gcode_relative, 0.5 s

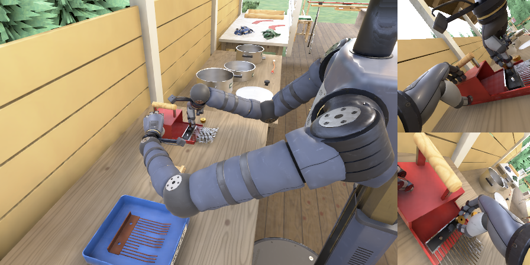R 570 -188 43, 3 -2 -100, 55 -83 3, 20, tips 15 28 125, 24 63 125, 6 62 125, -10 43 56, -22 42 51. L 656 -69 67, 35 -63 -69, -33 61 -72, 48, tips 15 -15 124, 21 -78 126, 4 -79 125, -13 -79 122, -28 -81 110. Base. Camera 157 630 628, 35 -74 -57, -91 -42 0

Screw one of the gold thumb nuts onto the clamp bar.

T1 G91 G1 X0.2 Y-0.3 Z5.0 A0.1 B0.3 C46.6 S32.8
T1 M100 (thumb) -0.7 -7.2 0.3
T1 M100 (index) -0.1 8.1 0.1
T1 M100 (middle) 0.0 8.4 0.3
T1 M100 (ring) 0.2 -2.5 4.1
T1 M100 (little) 0.0 -1.1 2.6
T2 G91 G1 X0.0 Y0.0 Z0.0 A0.0 B0.0 C0.0 S33.2
